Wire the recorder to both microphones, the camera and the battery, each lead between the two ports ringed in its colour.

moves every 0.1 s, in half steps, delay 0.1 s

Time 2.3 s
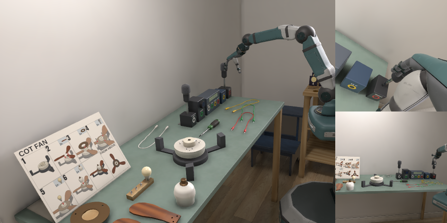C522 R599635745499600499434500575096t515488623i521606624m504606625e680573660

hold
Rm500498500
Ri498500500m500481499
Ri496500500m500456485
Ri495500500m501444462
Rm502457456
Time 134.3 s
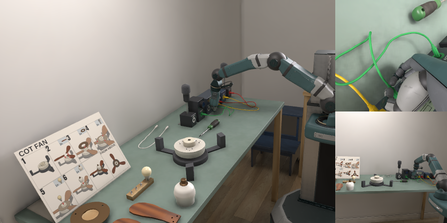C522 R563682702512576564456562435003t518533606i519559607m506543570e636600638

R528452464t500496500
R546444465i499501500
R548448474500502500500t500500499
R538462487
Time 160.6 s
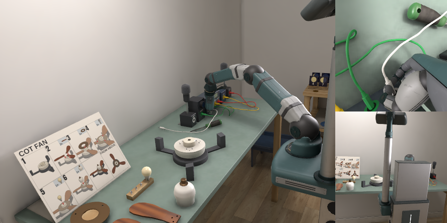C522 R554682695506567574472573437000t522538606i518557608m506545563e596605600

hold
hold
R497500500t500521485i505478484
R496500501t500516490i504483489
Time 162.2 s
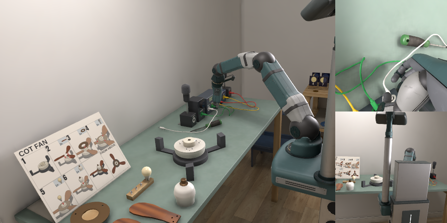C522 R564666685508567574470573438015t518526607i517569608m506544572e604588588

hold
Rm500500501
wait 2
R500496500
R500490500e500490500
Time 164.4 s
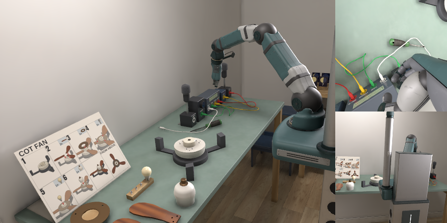C522 R565632685509567574470573438015t517526607i517569608m506543574e605556588

R500460500e500458500
R500456500e500458500
R500458500e500458500
R500456500e500458500
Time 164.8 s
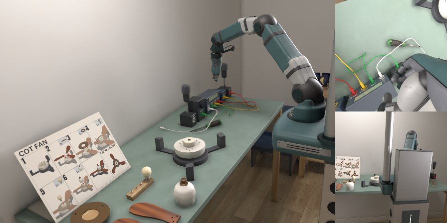C522 R565623685509567574470573438015t517526607i517569608m506543574e605547588

R500460500e500458500
R500458500e500458500
R500462500e500458500
R500468500e498458501
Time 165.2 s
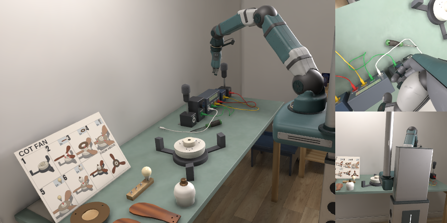C522 R565614685509567574470573438015t517526607i517569608m506543574e605538588

R500478500e498468501
R500488500
hold
hold
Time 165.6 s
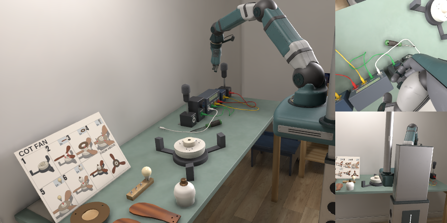C522 R565611685509567574470572438015t517526607i517569608m506543574e605532589

hold
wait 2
B500500502
B500500507
B500500514
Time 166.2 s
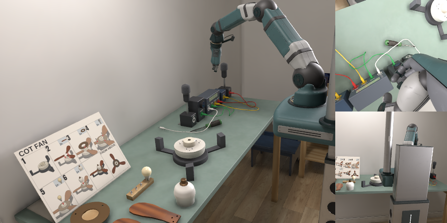C522 R564610685508567574470573438015t517526607i517569608m506543574e605532588

B500500523
R499498498 B500500530
R499498498500500500500 B500500537
R499500498 B500500543
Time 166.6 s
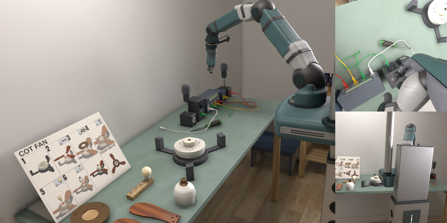C522 R555610679504567574474573436015t517526607i517569608m506543574e601532586

B500500550
R499500498 B500500556
B500500561
B500500566
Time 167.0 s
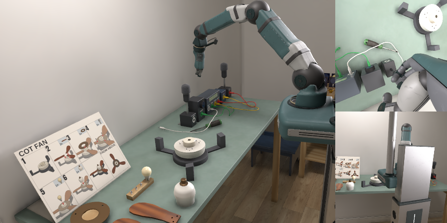C522 R534610665493567574483572433015t517526607i517569608m506543574e593532579

B500500570
B500500575
R499498498 B500500578
B500500581
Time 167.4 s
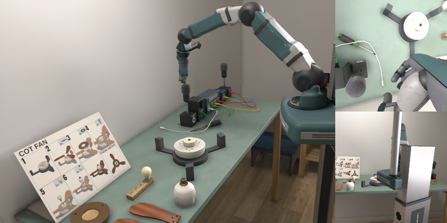C522 R508610639478567571497572431015t517526607i517569608m506543574e583532567

B500500583
R500500500 B500500584
B500500585
B500500586
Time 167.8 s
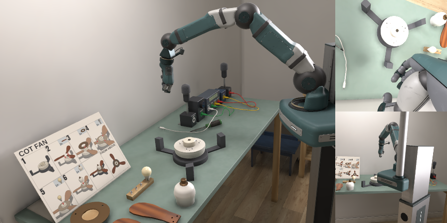C522 R485610602461567564514572433015t517526607i517569608m506543574e575532551

B500500585
B500500584
B500500582
B500500580
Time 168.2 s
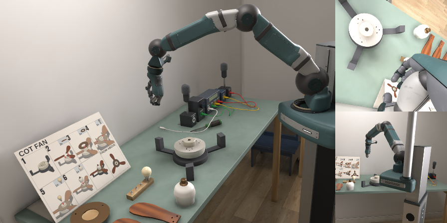C522 R471610560447567552531572438015t517526607i517569608m506543574e572532533

B500500577
B500500573
B500500568
B500500563
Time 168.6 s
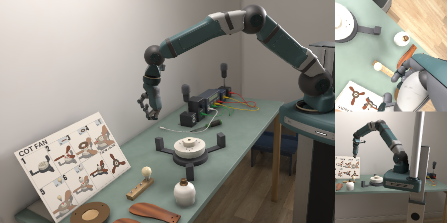C522 R468610519436567538544572447015t517526607i517569608m506543574e572532516

B500500558
R501500502 B500500553
B500500547
B500500540
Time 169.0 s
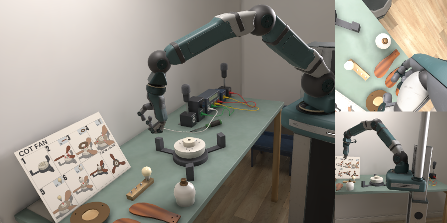C522 R473610488430567526553572456015t517526607i517569608m506543574e576532504

R498500501 B500500533
B500500526
B500500519
B500500511
